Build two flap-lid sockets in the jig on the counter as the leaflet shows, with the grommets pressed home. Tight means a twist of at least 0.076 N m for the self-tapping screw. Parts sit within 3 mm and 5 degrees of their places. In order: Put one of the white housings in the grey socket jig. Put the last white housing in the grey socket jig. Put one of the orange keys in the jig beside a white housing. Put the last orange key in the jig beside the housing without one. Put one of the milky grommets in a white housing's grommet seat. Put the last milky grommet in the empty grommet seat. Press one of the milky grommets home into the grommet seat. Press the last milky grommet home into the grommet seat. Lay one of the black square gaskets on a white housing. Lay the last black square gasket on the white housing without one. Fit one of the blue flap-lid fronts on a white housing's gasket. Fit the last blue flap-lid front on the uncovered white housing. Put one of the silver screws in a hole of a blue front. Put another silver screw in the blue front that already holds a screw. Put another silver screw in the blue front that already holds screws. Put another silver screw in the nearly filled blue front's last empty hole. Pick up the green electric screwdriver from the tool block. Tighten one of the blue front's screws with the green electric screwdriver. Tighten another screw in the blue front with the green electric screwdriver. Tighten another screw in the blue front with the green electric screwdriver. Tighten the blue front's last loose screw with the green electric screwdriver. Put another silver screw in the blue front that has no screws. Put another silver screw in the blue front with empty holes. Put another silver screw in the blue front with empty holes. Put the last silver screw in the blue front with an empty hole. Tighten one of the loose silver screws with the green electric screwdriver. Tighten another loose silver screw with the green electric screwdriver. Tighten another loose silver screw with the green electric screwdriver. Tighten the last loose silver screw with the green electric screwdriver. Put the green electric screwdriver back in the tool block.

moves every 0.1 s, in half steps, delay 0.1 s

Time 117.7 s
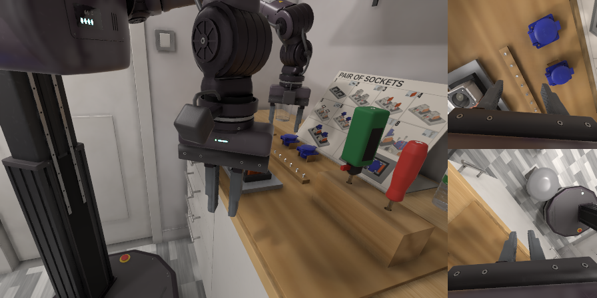C524 R504554316501600499403501525019e448459274 L551556416500600500596500471066e501455463

L533514558500576500500e503524506
L532516556501574499500e503524503
L532516556500572497500e503524503
L529514553499570499500e504526499
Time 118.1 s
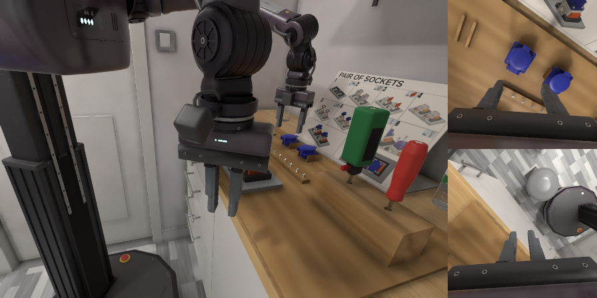C524 R504554316501600499403501525019e448459274 L559560429500600500564500423066e501460466

L523510542500556500500e504520496
L515506528501538499500
L506502514501518499500
L500498503
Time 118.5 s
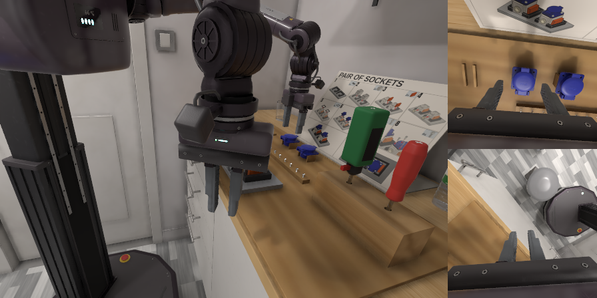C524 R504554316501600499403501525019e448459274 L564562437500600500532500405066e501463467

L496498499500500500500
hold
L497502500
L494512497500502500500
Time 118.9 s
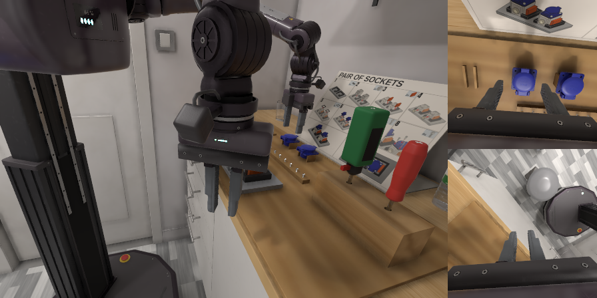C524 R504554316501600499403501525019e448459274 L564562437500600500531500405066e501463467

L491524494
L494532494
L497532497
L497526500
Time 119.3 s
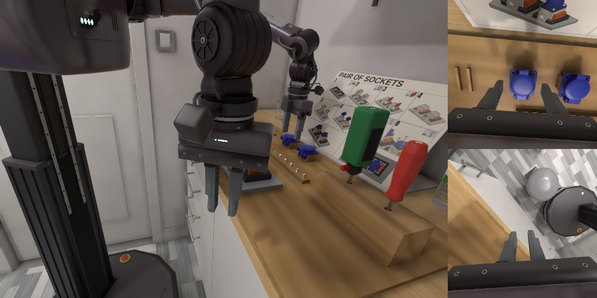C524 R504554316501600499403501525019e448459274 L563568436500600500530500405066e502466466

L497518503
hold
hold
L497498500499500499481
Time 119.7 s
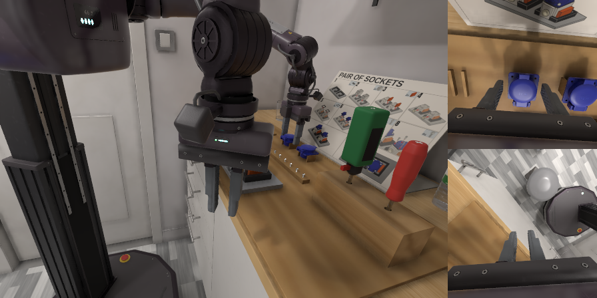C524 R504554316501600499403501525019e448459274 L563572436500600500530500405066e502468465

hold
L497498500500500500500
hold
hold
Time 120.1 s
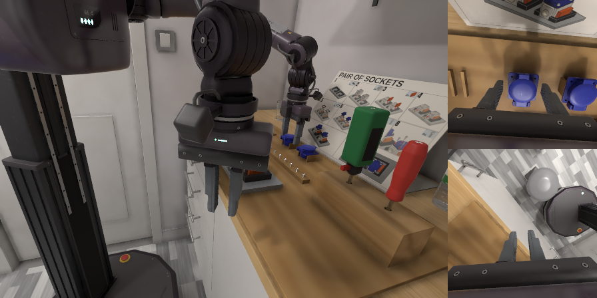C524 R504554316501600499403501525019e448459274 L564572436500600500530500405059e502468465

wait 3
L496498501500500500496
hold
L496498499
hold
hold
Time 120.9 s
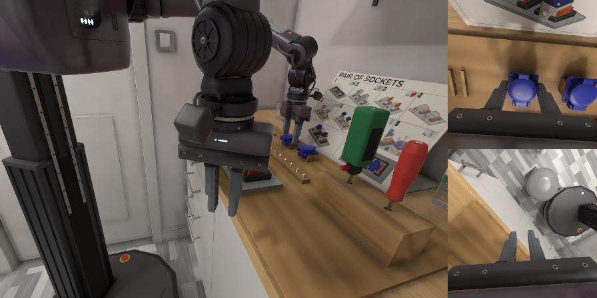C524 R504554316501600499403501525019e448459274 L563572436500600500530500405050e502468465

hold
L497478500
L494458500
L487442496
L474438486499500504500
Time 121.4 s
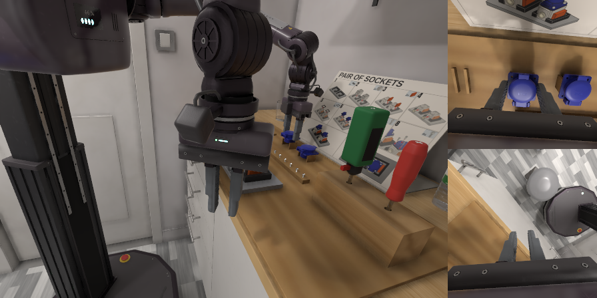C524 R504554316500600499403501525019e448459274 L563567435500600500530500405050e501466466

L447450471496500510500
L419468455496500516500
L404476446495500517500
L397476442493500518500
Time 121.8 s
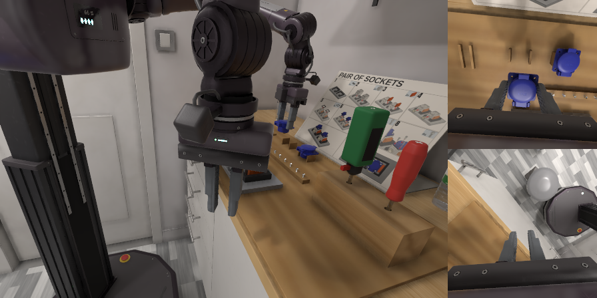C524 R504554316501600499403501525019e448459274 L555558431495600498530499405050e499460471

L393476441495500520500e497490503
L394476439495500520500e499488499
L399476441493500518500e499484496
L406478448495500517500e500488494
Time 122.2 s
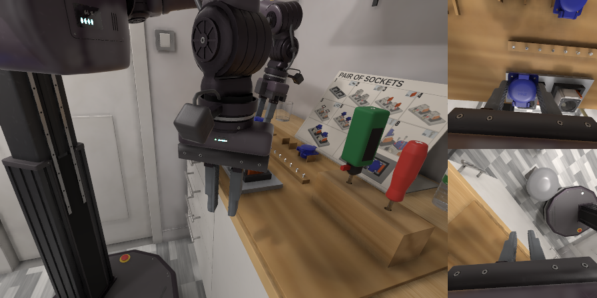C524 R504554316501600499403501525019e448459274 L530552416480598493530500405050e497458474

L430488463496500513500e503500494
L460500478497500509500e506506491
L481508490
L493512496
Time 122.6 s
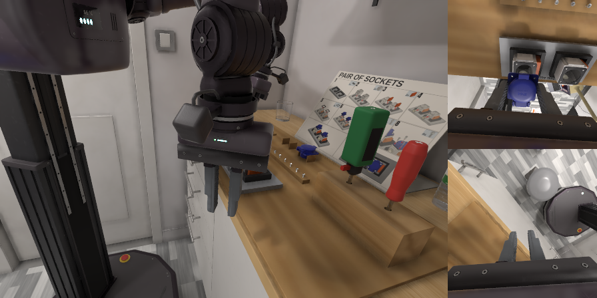C524 R504554315501600500403501525019e448459274 L515549408471595491530500405050e497456474

L497508500
hold
hold
hold
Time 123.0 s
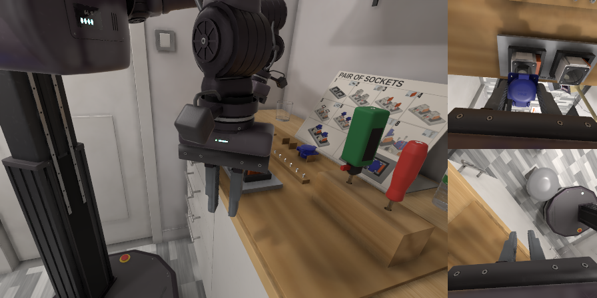C524 R504554316500600499403501525019e448459274 L514551407471595491530500405050e498457474

L499510499497498500500
L499522499
L499526499
L497524500
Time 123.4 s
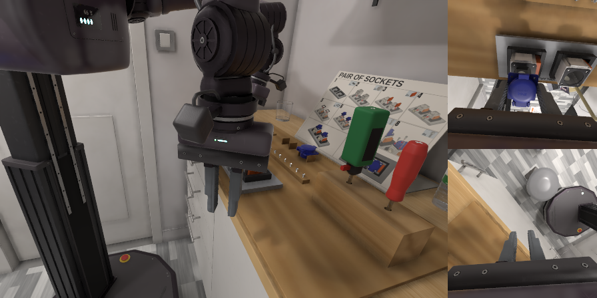C524 R504554315501600499403501525019e448459274 L514553407471595489531499405050e498459474

L499516501
L500508503
L501504501
L503504503
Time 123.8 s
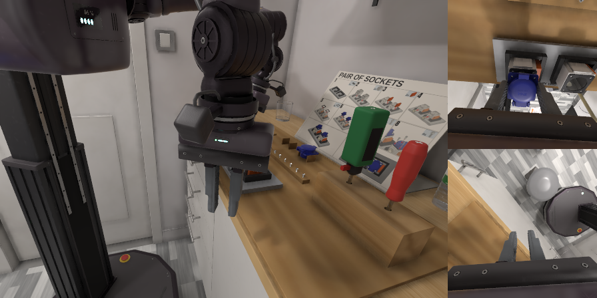C524 R504554316501600499403501525019e448459274 L514557407471595489531499405050e498461473

L500504503503500497500
L497504500503500494500
L496502499503500491500
L494502500503500489500
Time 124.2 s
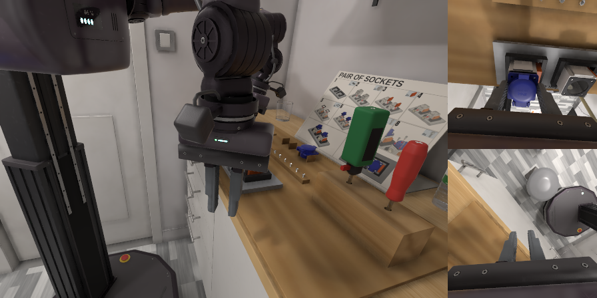C524 R504554316501600499403501525019e448459274 L515559407473596490531499405050e499461473

L496502501504500487500
L496504501505500486500
L496504501507500484500
L496506501507500484500
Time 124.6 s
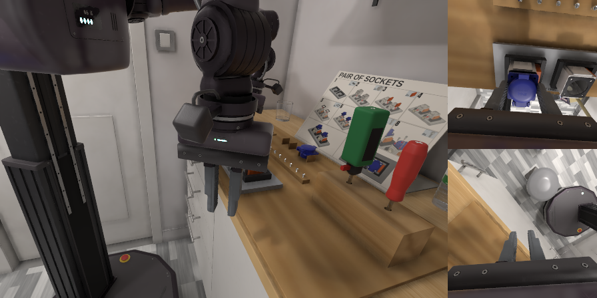C524 R504554316501600499403501525019e448459274 L515559407481598492531499405050e498460474

L496508501507500484500
L496510501507500484500
L493510502505500486500
L493512502504500490500
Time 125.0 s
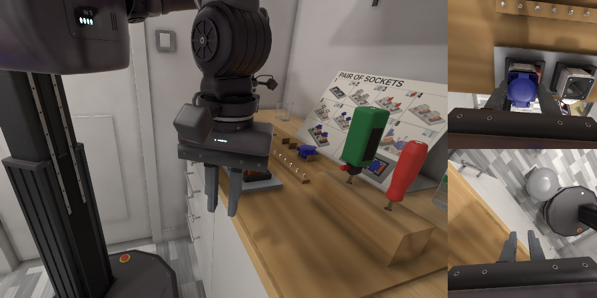C524 R504554316501600499403501525019e448459274 L514559407495600497531499405051e498459473

L493516502
L493518502501500499500
L493514502
hold
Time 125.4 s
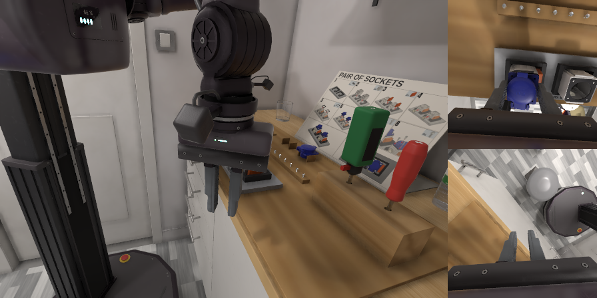C524 R504554316501600499403501525019e448459274 L514561407500600499532499405050e498460473

hold
L494498497499502507500
L496488499496502516500
L499476499492500520500
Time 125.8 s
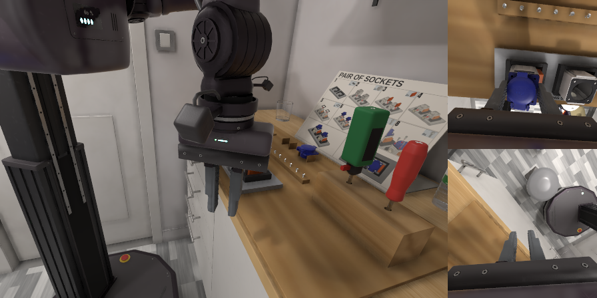C524 R504554316501600499403501525019e448459274 L514561407499600499531499405050e499460473

L499468501490498521500e496488501
L500466503492500523500e499488499
L499468501492500523500
L497474500495500520500
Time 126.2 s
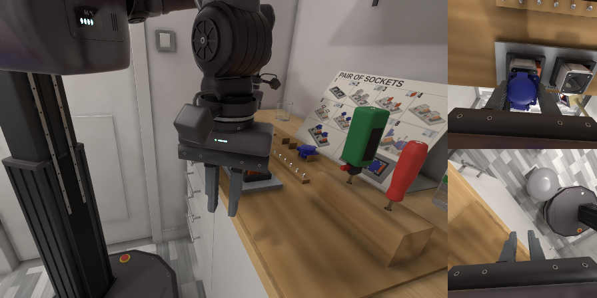C524 R504554315501600500403501525019e448459274 L514556407485599494531499405050e497458474

L500478500496500516500
L500486500497500509500
hold
hold
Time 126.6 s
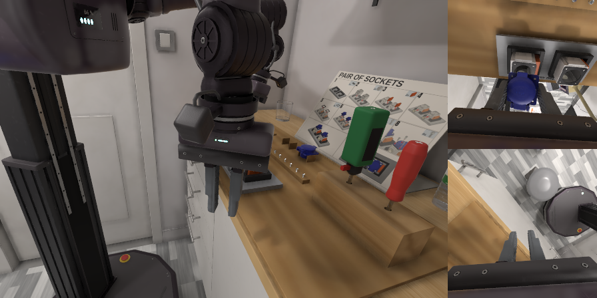C524 R504554315501600500403501525019e448459274 L514551407471595489532499405050e498458474

hold
hold
hold
L499500501
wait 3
L499498501506502497500
L499496501513504490500
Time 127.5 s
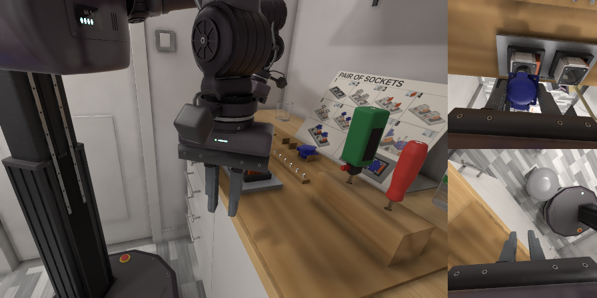C524 R504554316501600499403501525019e448459274 L514551407471595490532499405050e498458474

L497494500522508483500e511472455
L494494500528510480500e510454435
L496498501525508483500
L496504501517506488500
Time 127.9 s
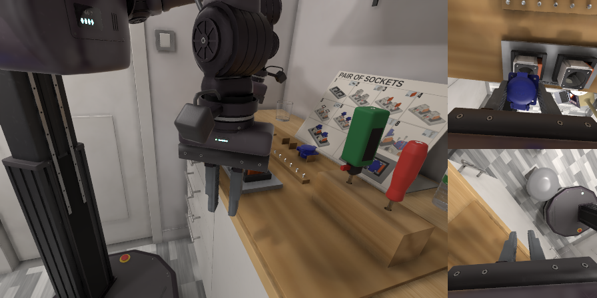C524 R504554316501600499403501525019e448459274 L514550407482598506527510404050e499451465

L497510503508502494500
L499510504
L499506504
hold
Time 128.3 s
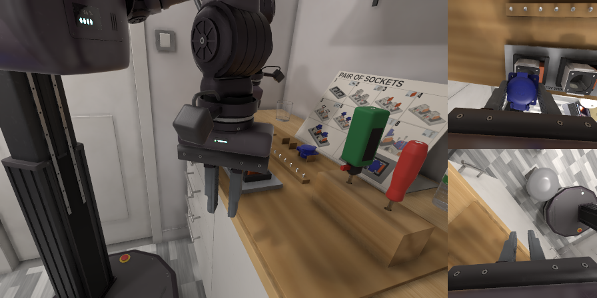C524 R504554315501600500403501525019e448459274 L514552407487598514526517405050e500450460

hold
hold
hold
L499510499
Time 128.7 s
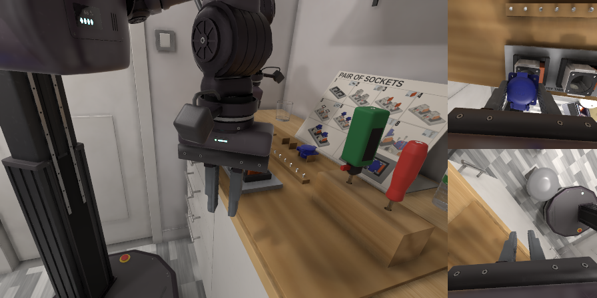C524 R504554315501600500403501525019e448459274 L514552407487598514526517405050e500451460

L497522497
L496526499
L496522501
L499516501
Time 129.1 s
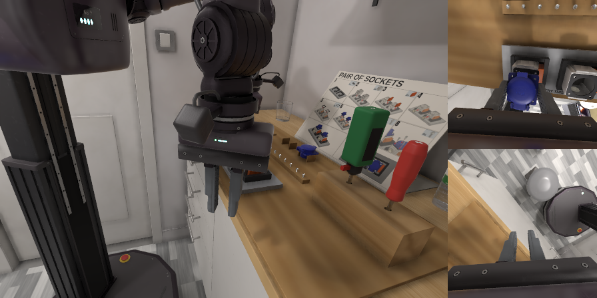C524 R504554315501600500403501525019e448459274 L514556406487598514526517405050e501453459

L500510503
L503504506
L504500507
L503502506501500499500
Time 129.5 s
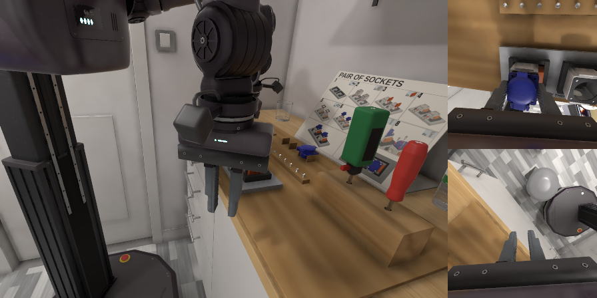C524 R504554315501600500403501525019e448459274 L514559407487598514525517405050e502455458

L500504503
L496504501503500494500
L496502501503500491500
L497502500503500489500
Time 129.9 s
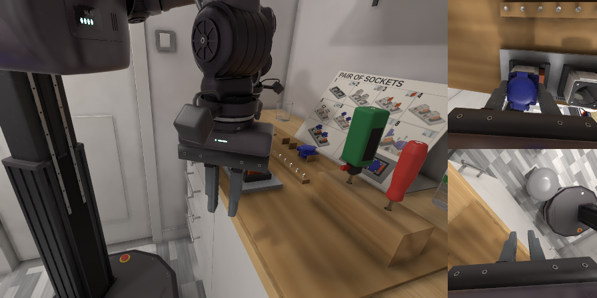C524 R504554315501600500403501525019e448459274 L515560407489598515526517405050e502455458

L497502500505500486500
L496502501507500484500
L499500501504500484500
L499500501504502484500
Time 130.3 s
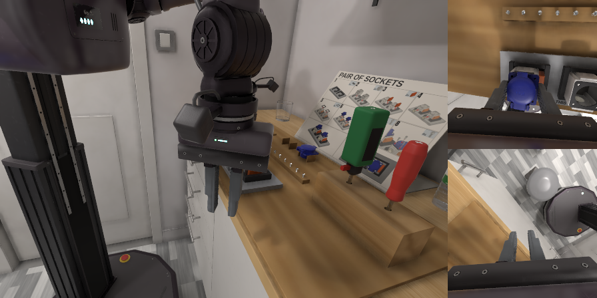C524 R504554315501600500403501525019e448459274 L515561407499598519528518406050e502454456

L496502501505502483500
L496502501505500483500
L496504501505500486500e502498477
L494508503503500491500
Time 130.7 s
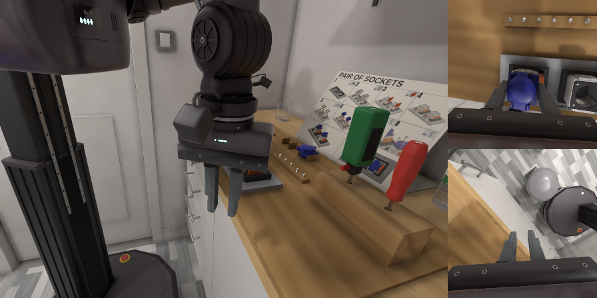C524 R504554315501600500403501525019e448459274 L515561407512597522530517406050e502453453

L493512504503500497500
L494514506
hold
hold
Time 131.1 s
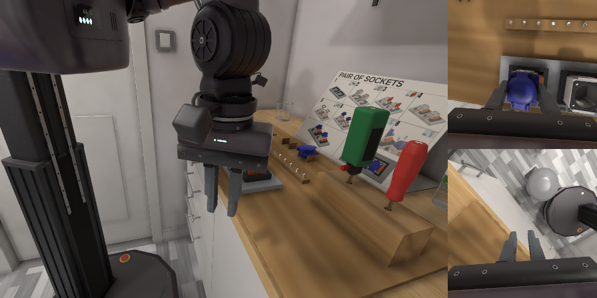C524 R504554315501600500403501525019e448459274 L514561407518596523531517406050e502453451

L494506506500500508500
L493498504499500516500
L493486502496500521500
L494474500492500523500
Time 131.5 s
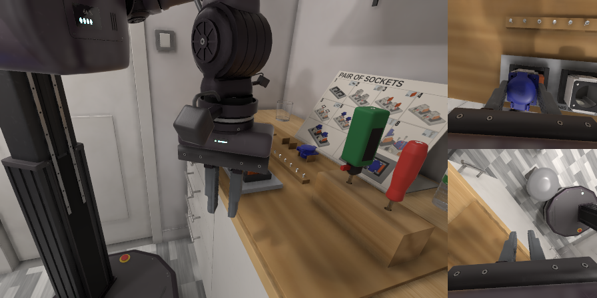C524 R504554315500600500403501525019e448459274 L514561407512597522530518406050e502453453

L497468500490500524500
L497468500492500523500
L499474499493500518500
L497480500493500516500
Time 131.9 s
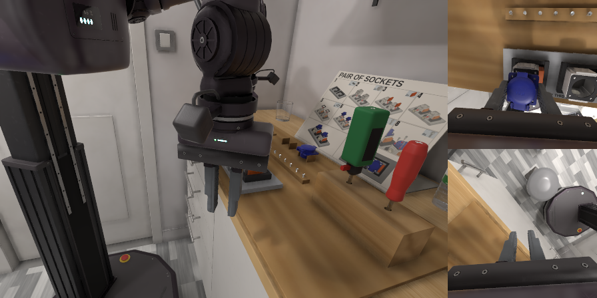C524 R504554316501600500403501525019e448459274 L514555407495598517527518405050e501451458

L497488500496500510500
hold
hold
hold
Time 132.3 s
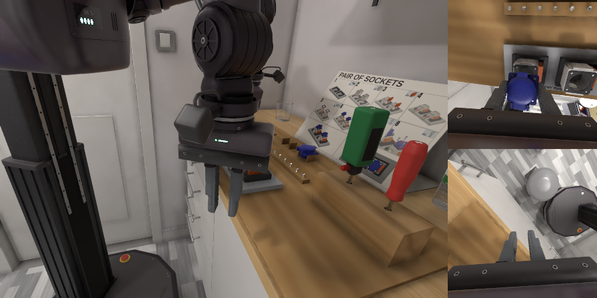C524 R504554315501600500403501525019e448459274 L514552406487598514525517405050e500451460

L499512504501500499500
L500522506
L500526506e504506484
L500524503e504508487
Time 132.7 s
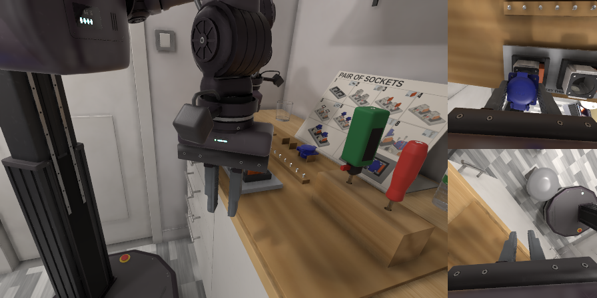C524 R504554315501600500403501525019e448459274 L514556407487598515525517405050e501452459

L499516501
L500510503
L501506504
L503502506
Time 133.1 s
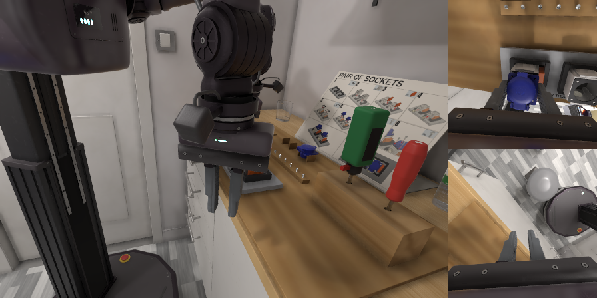C524 R504554315501600500403501525019e448459274 L514559407488598515525517405050e501454458

L501502504501500499500
L499504501501500496500
L496504501503500494500
L496502501503500491500
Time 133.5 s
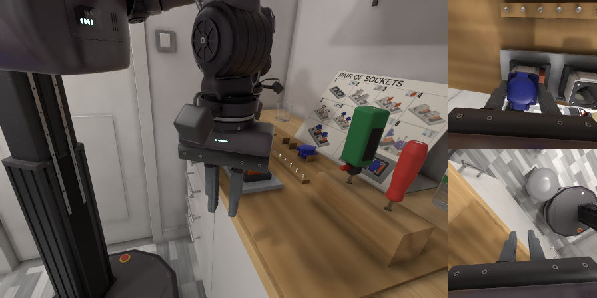C524 R504554315501600500403501525019e448459274 L515560407489598515526518405050e502454458

L497502500504500487500
L497500500504500484500
L496500501504500484500
L496502501505500486500
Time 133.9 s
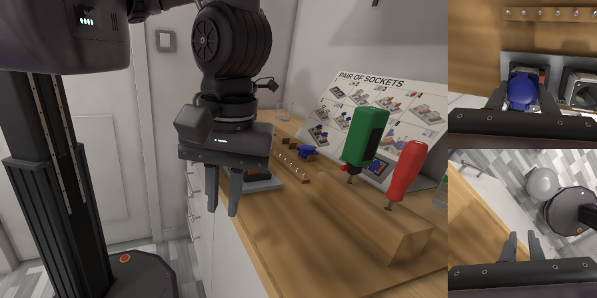C524 R504554315501600500403501525019e448459274 L515561407499598518528518406050e502454456

L499502501507500484500
L499502501505502483500
L497504503504500484500
L497506503504500487500
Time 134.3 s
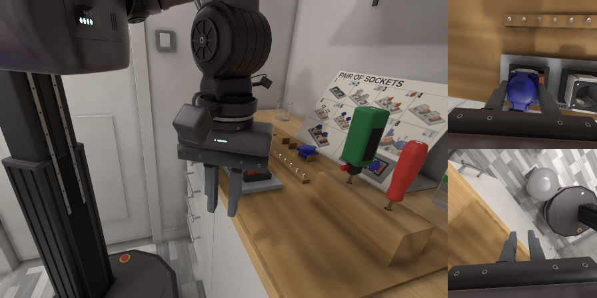C524 R504554315501600500403501525019e448459274 L515561407510597522529518406050e502453453

L496510504504500493500
L494514506503500497500
L494514506503500500500
hold
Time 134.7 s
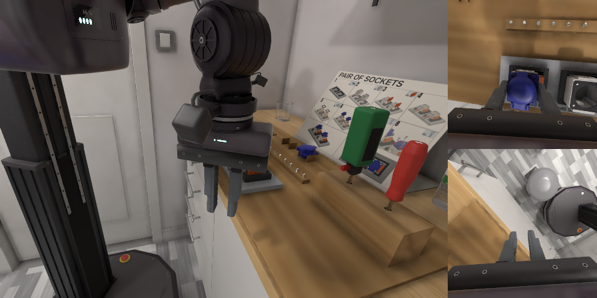C524 R504554315501600500403501525019e448459274 L514561407518596523531517406050e502453451

hold
L494508506502500510500
L494498506499500516500
L494488503496500521500
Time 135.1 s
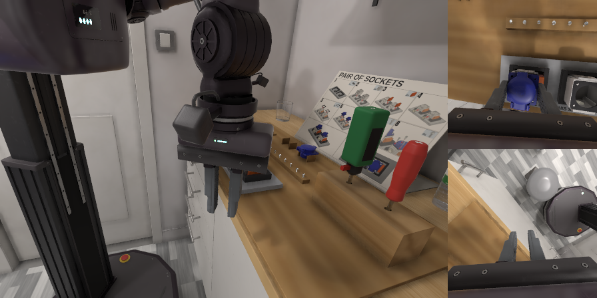C524 R504554315501600500403501525019e448459274 L514561407516596523530518406050e502453452

L496476501493500524500
L497468500490500524500
L497468500492500523500
L499474501493500518500
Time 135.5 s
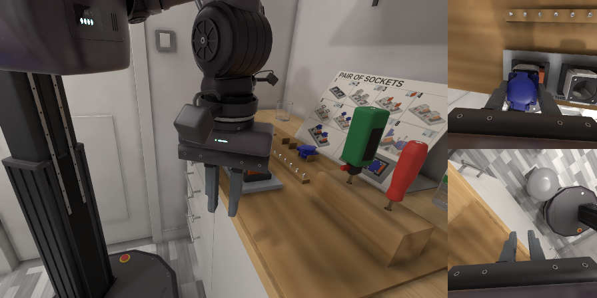C524 R504554315501600500403501525019e448459274 L514556407497598518527518405050e501452457

L500480500493500516500
L499488501
hold
hold
